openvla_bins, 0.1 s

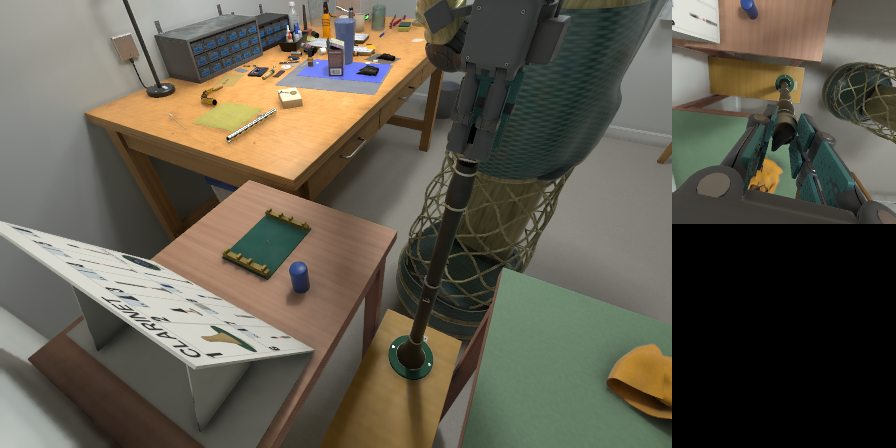R 176 -111 396, 3 73 69, 64 -54 54, 26. Base. Camera 1369, -4 -72 -69

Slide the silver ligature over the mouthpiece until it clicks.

128 130 130 128 128 128 0 128 128 128
